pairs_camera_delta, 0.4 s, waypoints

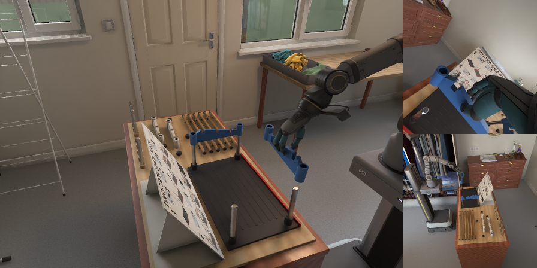R 246 46 730, 2 86 51, -95 17 -26, 7, tips 14 31 103, 18 51 103, 3 50 101. Base. Camera 704, -2 -86 -51

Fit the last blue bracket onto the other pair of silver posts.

position x=-3 y=+36 z=-35 rotation rx=+0.4 ry=+25.7 rz=+15.8 grip=-7 thumb thumb_x=+0 thumb_y=+10 thumb_z=-4 index index_x=+0 index_y=-5 index_z=-2 middle middle_x=+0 middle_y=-4 middle_z=-2 | base forward=+0 left=+0 turn_left=+0.0
